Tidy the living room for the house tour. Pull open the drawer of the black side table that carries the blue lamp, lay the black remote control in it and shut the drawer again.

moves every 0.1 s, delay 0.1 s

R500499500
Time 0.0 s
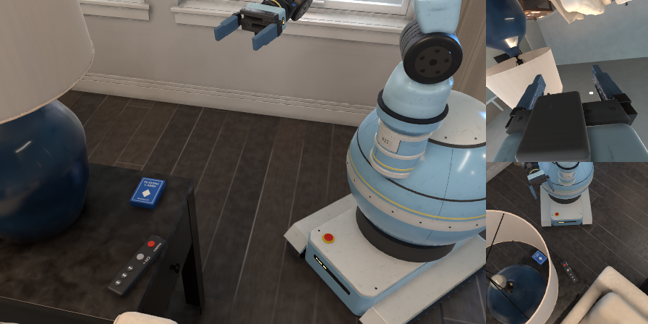C542 R493609472442507419580490441094e582508509

R499504498502499499500
R498511494505498499500
R497521488509495498500
R496531482513493497500
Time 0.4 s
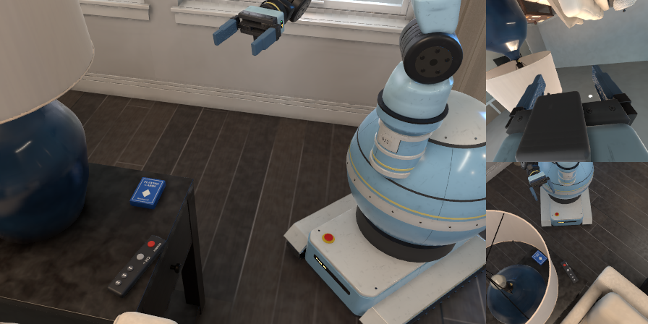C542 R492612471443511418581492442094e581509509

R496537480516492496500
R496540479518491497500
R497540480518491498500
R497541481518490498500
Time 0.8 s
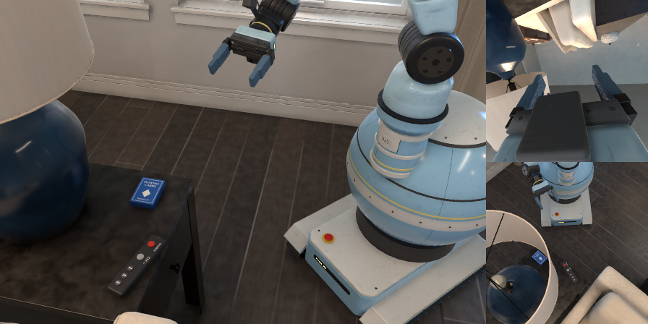C542 R490628462454533417588501452094e572511507

R499539483517490498500
R499538484517490499500
R499537485517490500500
R499537485518490501500
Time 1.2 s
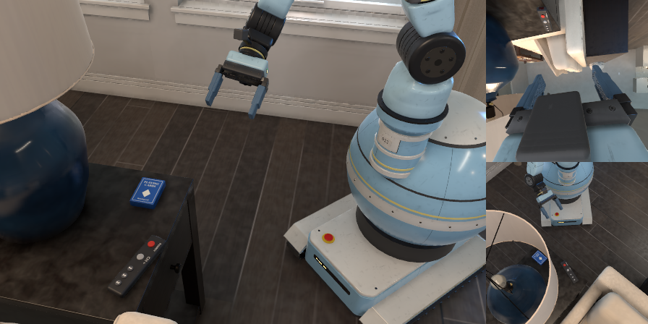C542 R490645455467553422594510467094e563515503

R499536486517490501500
R499535487517489502500
R499534488517489502500
R500533488516489503500
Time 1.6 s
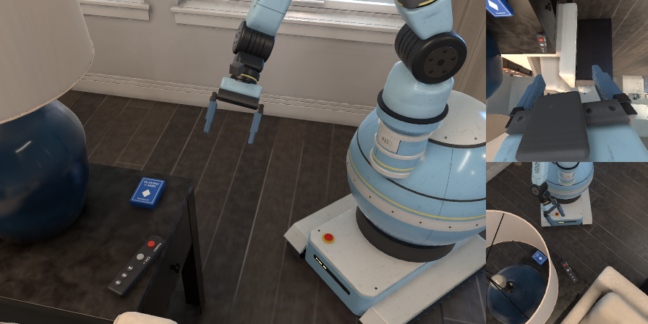C542 R489661449477571433597518485094e554520496

R499532489516489503500
R498531489516488503500
R498530489516488504500
R498530490516488505500
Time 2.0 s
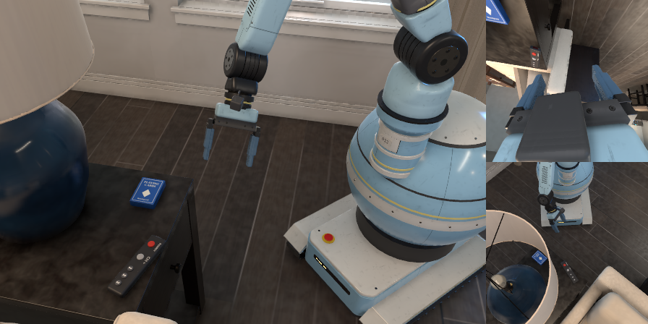C542 R488675444483584448597524507094e546525488

R498529491515488505500
R497527491515489505500
R496526491515489505500
R496525490515488506500
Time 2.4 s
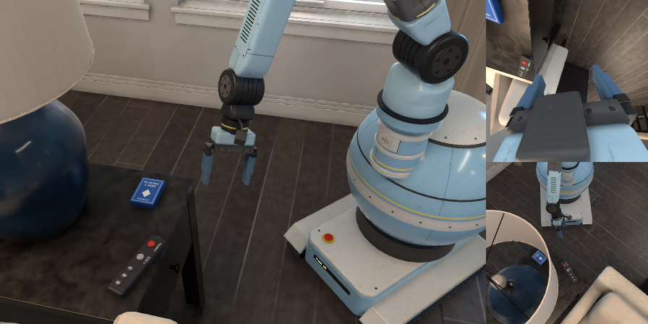C542 R487688440484592464592527529094e540531477

R495525490514487506500
R496524489514487506500
R495524490514488507500
R495522489514488508500
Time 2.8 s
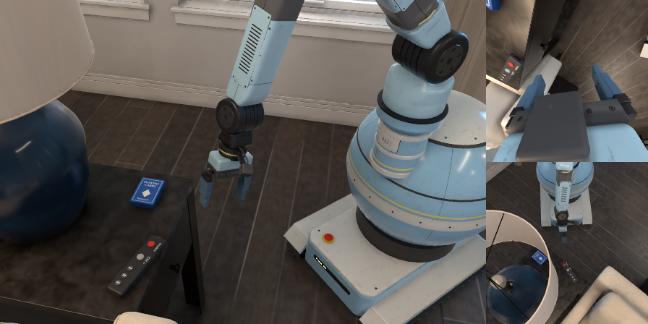C542 R485700435480596482580526553094e537541460

R494521489514487507500
R495521487514487507500
R494520487513487508500
R493519488512487508500
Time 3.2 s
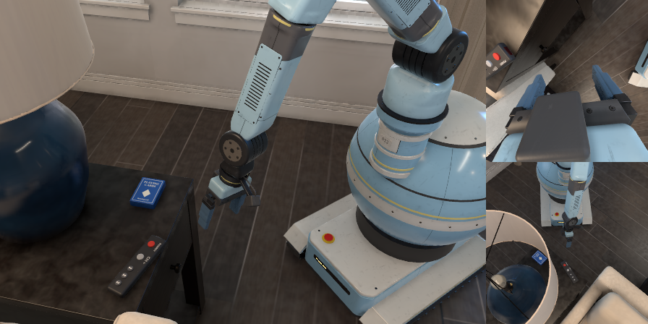C542 R483709431473596495568522570094e539547445

R493518486512487509500
R494518485513487509500
R494518485512487509500
R495517483512486509500
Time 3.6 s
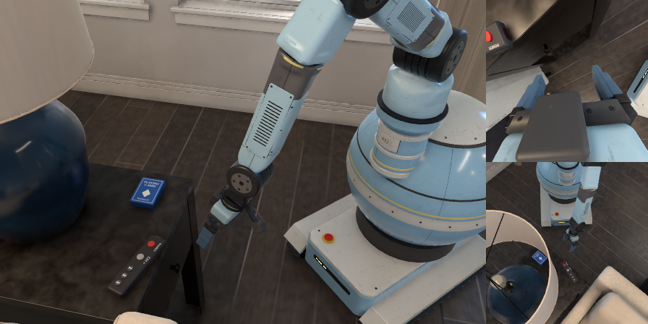C542 R480718423460591507548515586094e543560426

R493516484511487509500
R495516480511486509500
R495514483510487509500
R497512484509489508500
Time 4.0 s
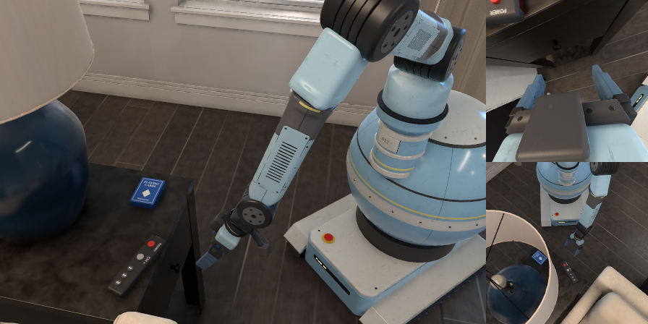C542 R477725417448585511531507595094e546569416

R496508488507492507500
R498505491504494504500
R499502496502496502500
hold
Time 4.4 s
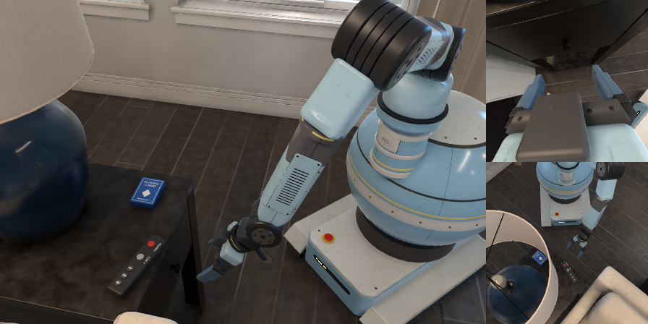C542 R476729413440579512520500598094e551577408

hold
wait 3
R501498500
R501497500
hold
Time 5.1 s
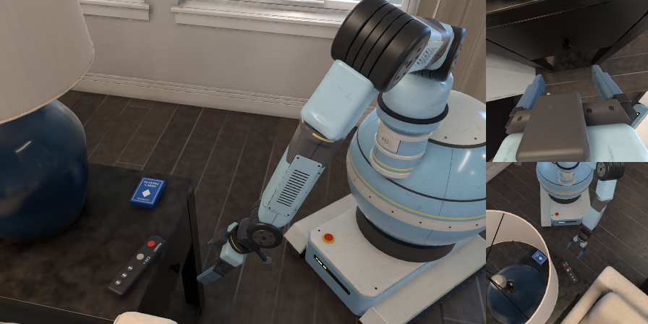C542 R476729412440579512519500598094e551578408

hold
R499499501500500500460
R493504503500501500460
R485511505500501500460
R478517507
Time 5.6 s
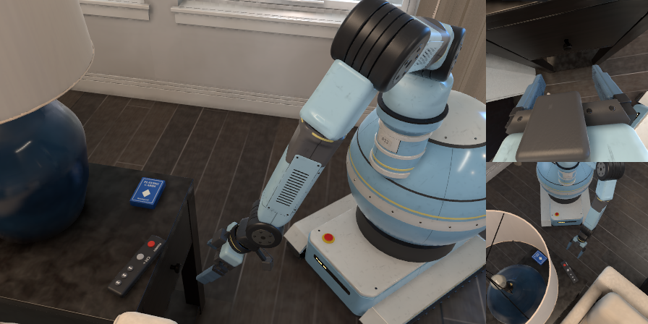C542 R474730413440579512520500598094e549580408

R475521509
R473521508500501501500
R474521508
R479517506500500500465
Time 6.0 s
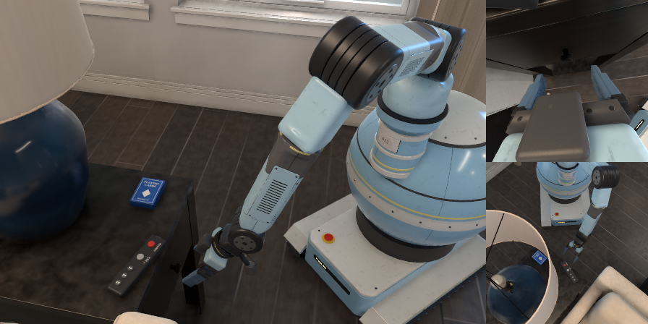C542 R463739416440579513521500598081e540591409

R483512505
R487508502
R490506503500500500460
R494503502500500501460
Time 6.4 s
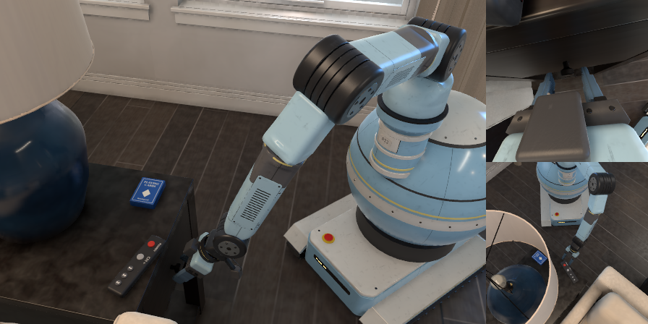C542 R456745418440579513521500598046e536597411

R497500501500500501460
R500499501500500500467
R500498500
hold
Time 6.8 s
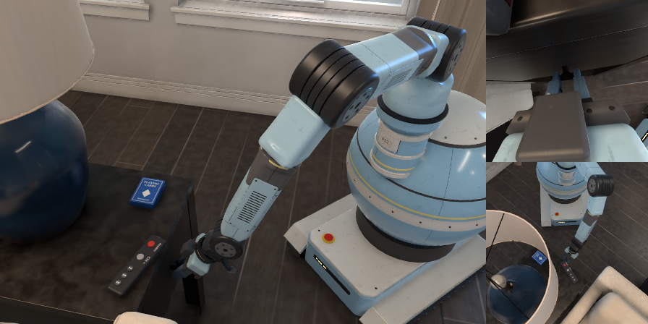C542 R455746418440579513521500598026e536597411

hold
R508498498
R518498497
R533498493
R543498491
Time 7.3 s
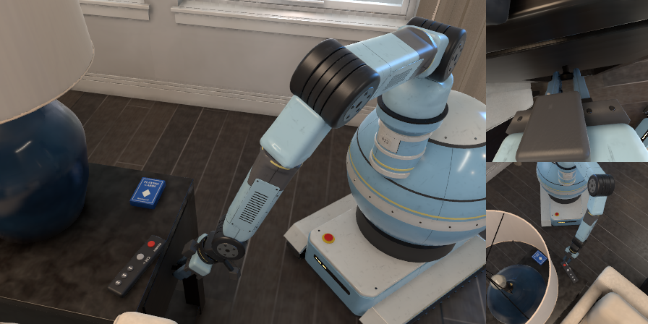C542 R458746418439579513521500598025e537597410

R550498489
R552498489
R553498488
R553498488
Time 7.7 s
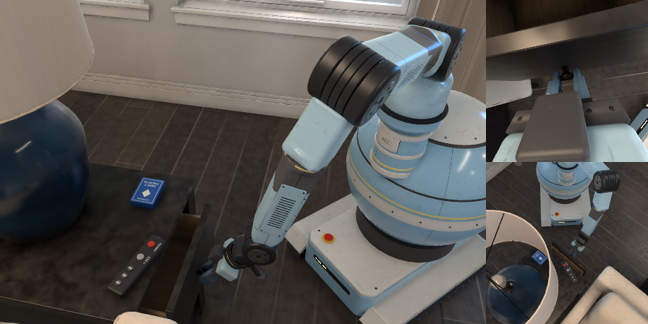C542 R475746414439578513521500598025e544593406

R553498488e523492488
R552498488
R549499488
R545499489
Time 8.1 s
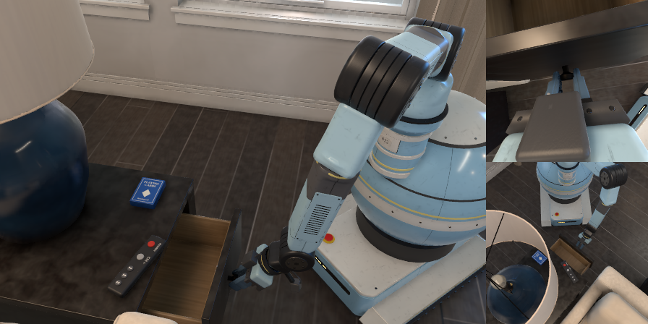C542 R496746410439578513521500598025e553590401

R534499491
R524499494499500499520
R514499496
hold
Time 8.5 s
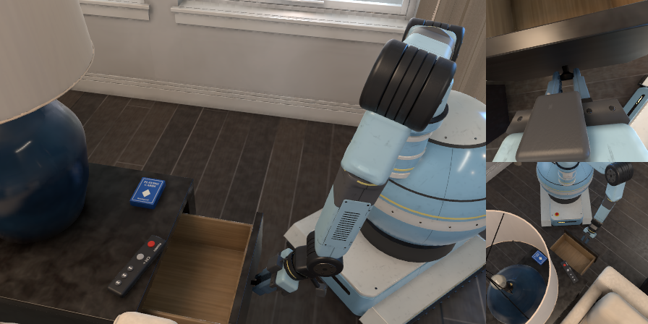C542 R509746407439578513521500598025e561589397

R504498498
hold
hold
hold
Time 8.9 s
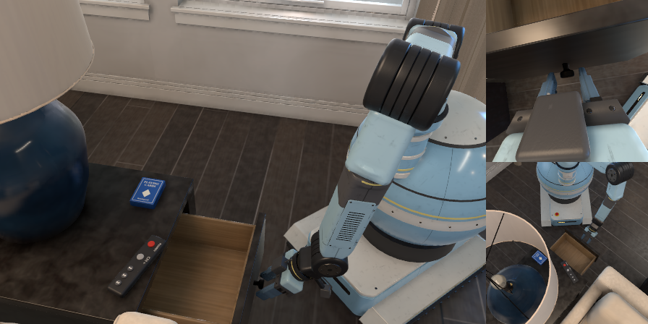C542 R511746406440579513521500598045e562589397

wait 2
R504490499500498500540
R508480498500497500540
R510468497500495499540
R510460497500492499540
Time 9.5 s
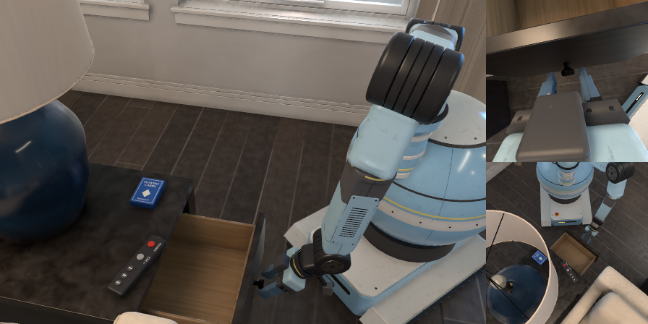C542 R512742406440579511519500598051e563585398

R507451498500488499534
R502448498500485499500
R495448498500483498500
R488453498501482498500
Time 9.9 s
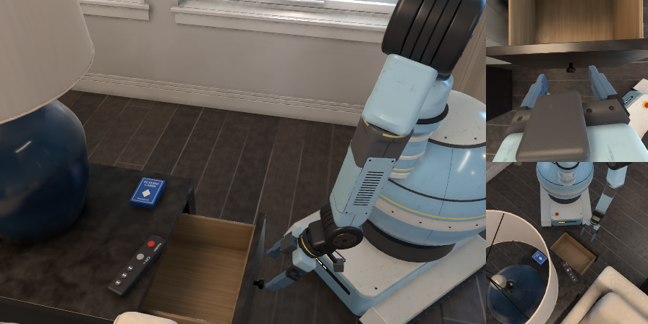C542 R515723405440580502503500600087e567566406

R478461500501482498500
R469471501501482498500
R458481502501482498500
R452488502501481498500
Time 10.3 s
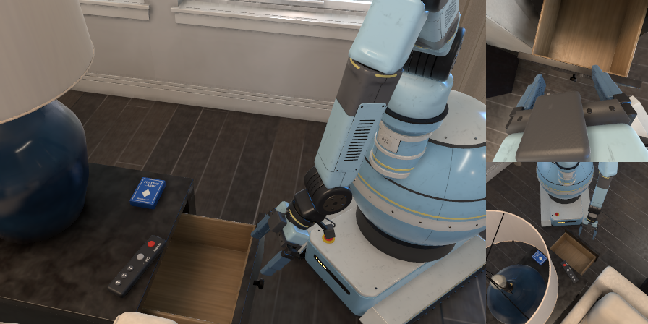C542 R504706404445582486473499596094e558549425

R449491503501481499500
R449491503500481499500
R449492502500481498500
R449492504501482498500
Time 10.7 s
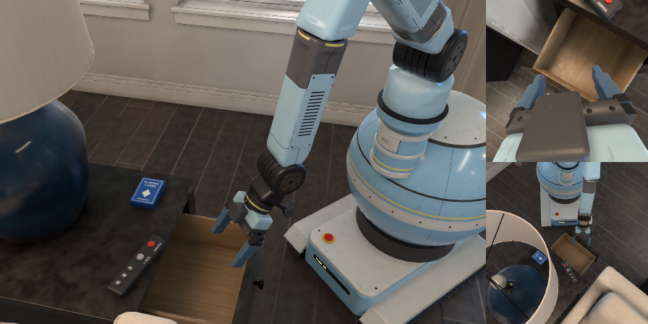C542 R486703405451583474451498587094e543548439

R451491503501482498500
R452491503501482498500
R451492504500482498500
R452492503500482498500
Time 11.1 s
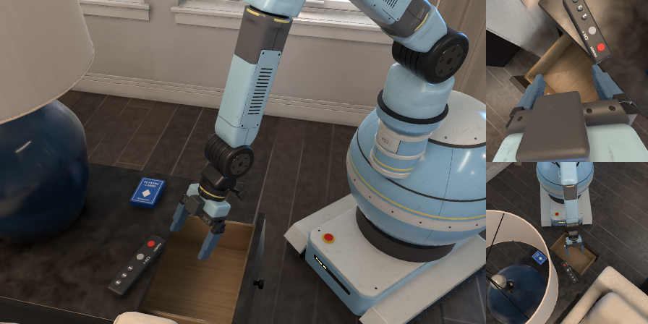C542 R465701406462585464430499571094e525551461

R456492504500484499500
R464493502500486499500
R474495502500490499500
R483496502500493500500
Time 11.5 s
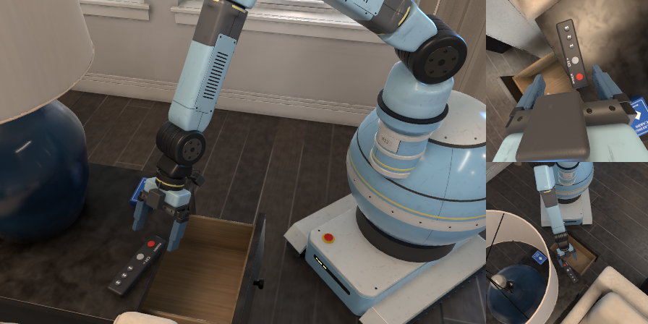C542 R445698407474587457414500552094e508564490

R492497500
hold
hold
hold
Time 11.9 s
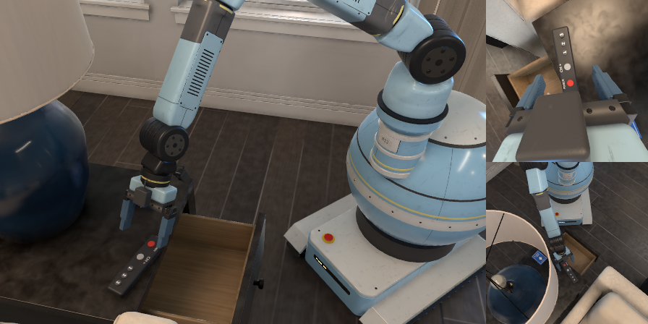C542 R442698407476587456412500548094e506567493

R501498500
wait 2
R498506495500500500476
R495515489
R493522485
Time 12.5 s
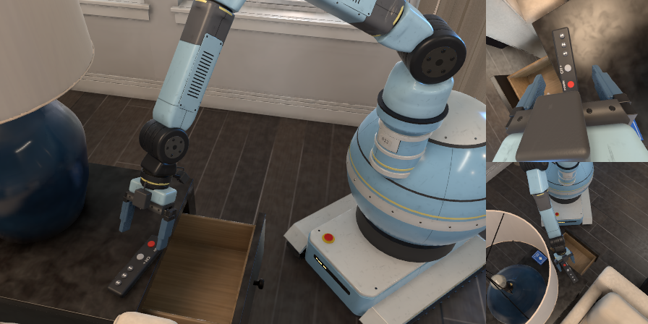C542 R441701405476587456412500548091e505569490

R492522485
R494519486
R496515490
R497511493
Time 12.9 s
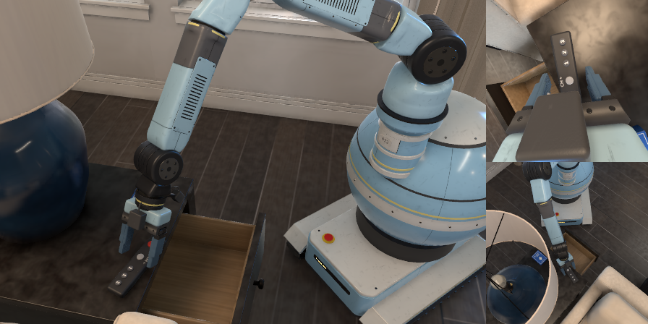C542 R438709399476587456412500548070e501578485

R497509496500500500460
R498505498500500500460
R500502499500500500460
R500499499500500500460
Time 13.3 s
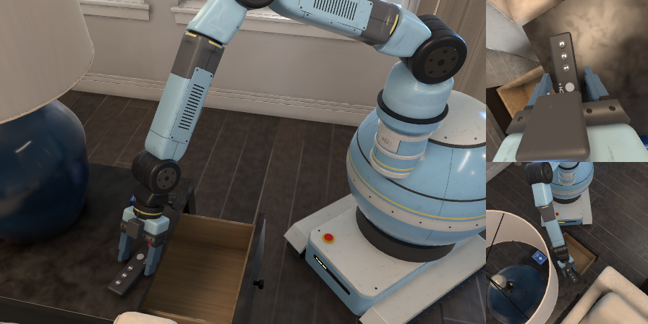C542 R437713398476587456412500548061e500581483

R500498500500500500460
R501498500500500500460
R501498500500500500490
R501498500500500500490
R500498500500500500490
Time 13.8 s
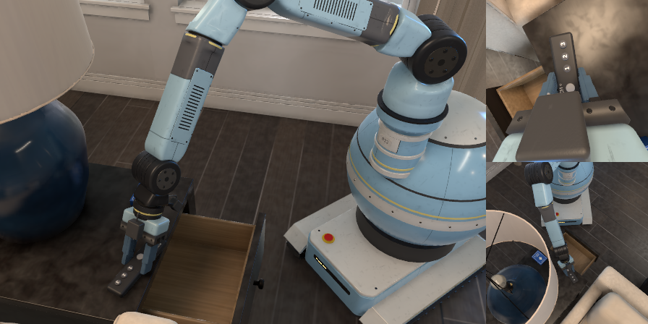C542 R437713398476587456412500548043e500581483

hold
hold
R501498501
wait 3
R502488500500499500500
R506478501500498500500
R514470503500497500500
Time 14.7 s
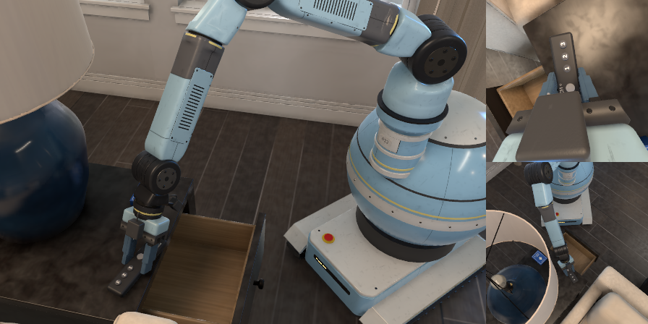C542 R437712398477587456412500547043e500580483

R525472504500495500500
R539480505499492500500
R551492506500490500500
R556500508500489500500
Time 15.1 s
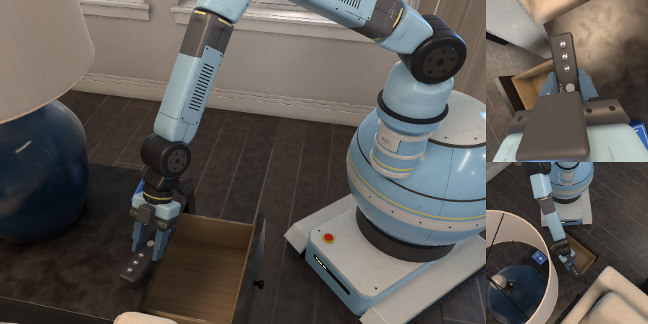C542 R447702399479587454409500541043e505570488

R555507507500489500500
R543522507500491500500
R531537504500492499500
R517542502500495499500
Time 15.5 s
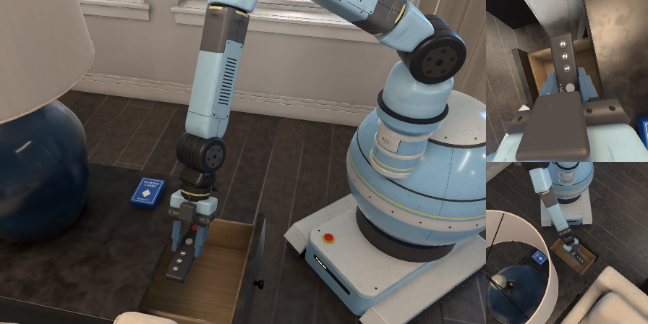C542 R468706402486586452404499527043e507566491

R507537501500497500500
R503526500500498500500
R501517501
R500507501
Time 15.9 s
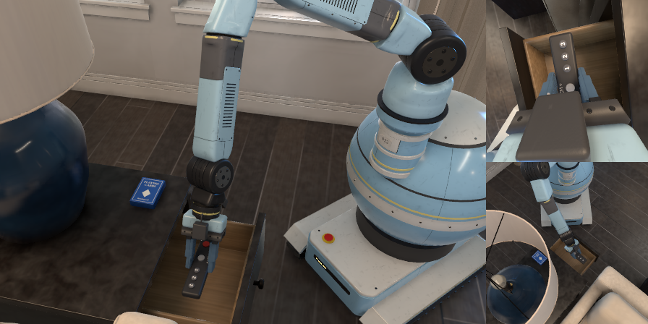C542 R473722403490587451402500521043e501577488

hold
hold
hold
R501506501
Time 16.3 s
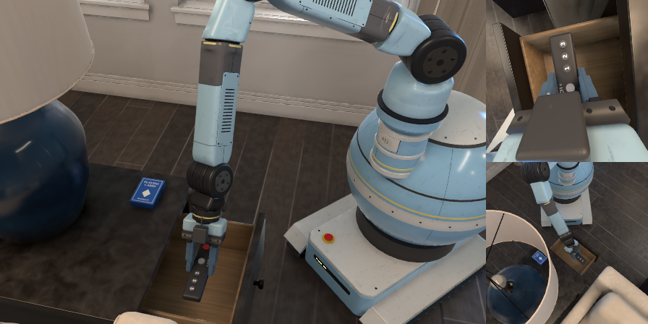C542 R473724403490587451402500521043e500579488

R501516501
R500528500
R499534500
R500540500
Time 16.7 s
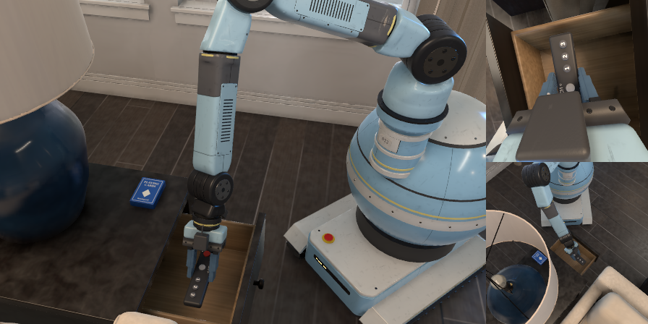C542 R473735403490587451402501521043e497588485

R501540500
R501539501
R500536501500500501500
R501529500
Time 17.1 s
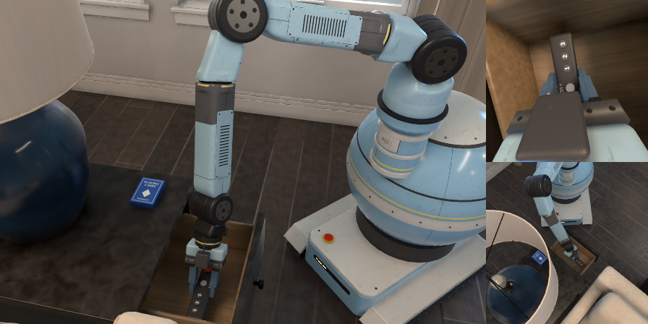C542 R473750403490587451402501521043e494599482

R501522500
R500514501
R500509500
R500504500
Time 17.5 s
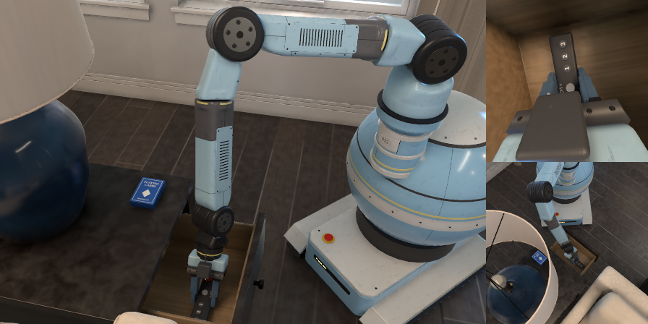C542 R473760403489587451402500521043e493608480

R501502500500500500519
hold
hold
R500499501
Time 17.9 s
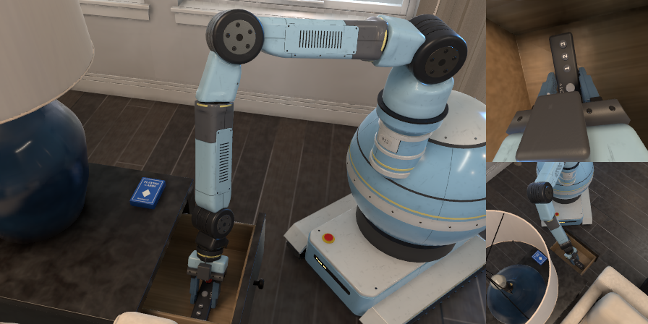C542 R473761403489587451402500521055e493610480

hold
hold
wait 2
R501488500
R501476500
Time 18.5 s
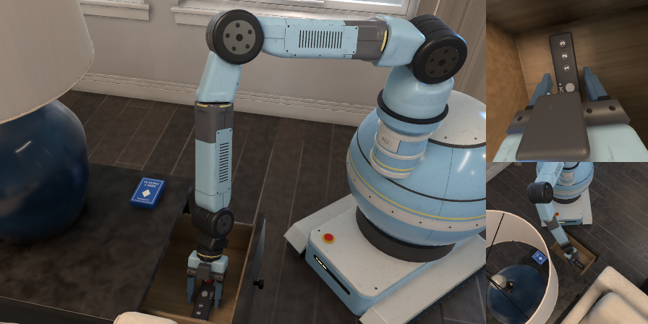C542 R473761403489587451402500521062e493610480

R500460500
R500450500500501500460
R501443501500506500460
R503442502499510500460
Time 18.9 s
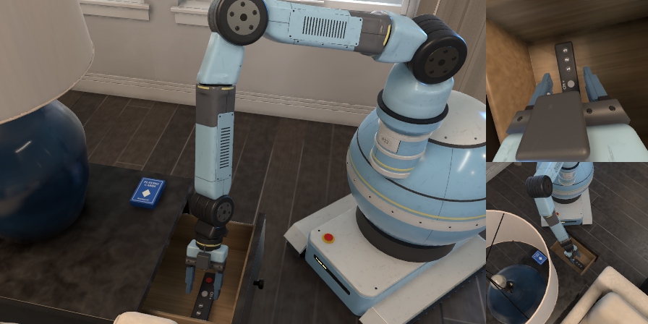C542 R473744403488586451403500523058e497591481

R506442502499514500460
R509445502499517500460
R518455499499518500464
R526467500499519500500
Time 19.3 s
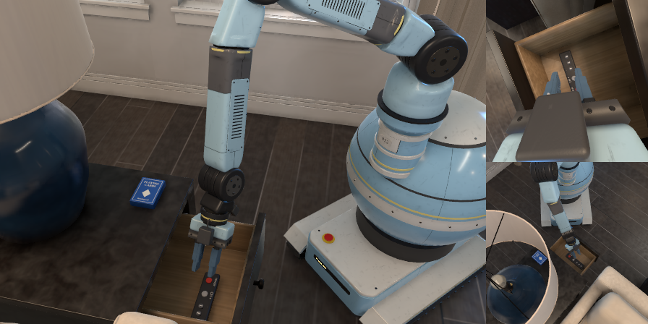C542 R476721404478586453410500543022e510566472

R535480498499520501500
R541490498500520501500
R544497497500520501500e537487449
R545498498500520501500
